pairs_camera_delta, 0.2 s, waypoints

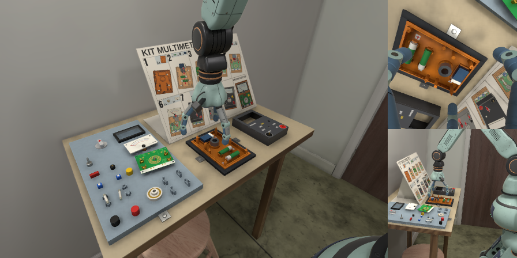R 43 -1 612, 1 84 55, -59 -44 67, 127, tips 0 -71 147, 63 36 147, -62 36 147. Camera 399, -1 -83 -55

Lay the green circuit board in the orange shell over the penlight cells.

position x=-14 y=+2 z=-7 grip=-15 thumb thumb_x=+0 thumb_y=+7 thumb_z=+0 index index_x=-9 index_y=-5 index_z=-1 middle middle_x=+9 middle_y=-6 middle_z=+0
